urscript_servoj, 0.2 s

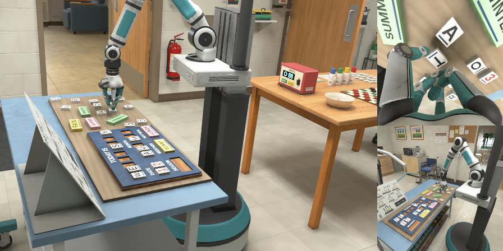R joints 5 33 124 1 23 89, 479 -38 51, 0 0 -100, -8 -100 0, 50, tips 0 -47 147, -20 7 93, 16 21 147, -15 21 147, 13 4 122. Torso joints 698. Base. Camera 769 1767 684, -33 -87 -37, -94 33 7
servoj([0.0956, 0.5778, 2.1596, 0.0108, 0.4042, 1.5461])
rq_move(174)
set_thumb([0.000, -0.047, 0.147])
set_index([-0.020, 0.007, 0.093])
set_middle([0.016, 0.021, 0.147])
set_ring([-0.015, 0.021, 0.147])
set_little([0.013, 0.004, 0.122])
set_torso([0.698])
set_base([0.000, 0.000, 0.0000])

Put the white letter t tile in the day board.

servoj([0.0949, 0.6137, 2.1521, 0.0092, 0.3766, 1.5395])
set_ring([-0.015, 0.022, 0.146])
set_little([0.014, 0.005, 0.121])
